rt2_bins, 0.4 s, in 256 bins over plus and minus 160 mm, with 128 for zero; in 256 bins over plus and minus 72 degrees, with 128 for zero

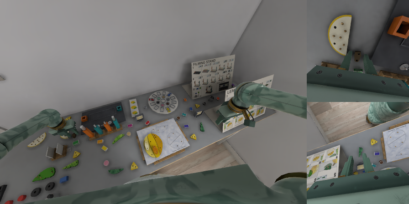R 327 -400 192, 0 -1 -100, -13 99 -1, 28. L 453 472 19, -1 0 -100, 27 -96 0, 35. Base. Head -8 50. Camera 113 -11 667, 64 -9 -77, -14 -99 0

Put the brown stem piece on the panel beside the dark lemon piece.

0 128 128 128 128 128 128 191 128 128 128 128 128 128 237 128 128 128 128 128
